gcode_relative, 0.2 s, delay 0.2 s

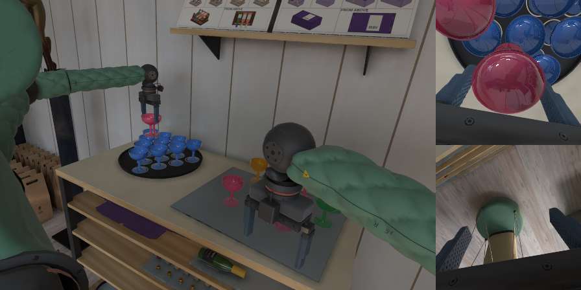R 483 -203 235, 0 0 -100, 0 -100 0, 110. L 787 703 230, 0 0 -100, 6 -100 0, 87. Base. Camera 81 -407 611, 68 63 -37, 69 -72 6

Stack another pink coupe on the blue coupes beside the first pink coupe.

T1 G91 G1 X0.0 Y-0.4 Z-0.1
T2 G91 G1 X0.1 Y0.3 Z-0.9 A-0.2 B0.1 C0.0 S83.7
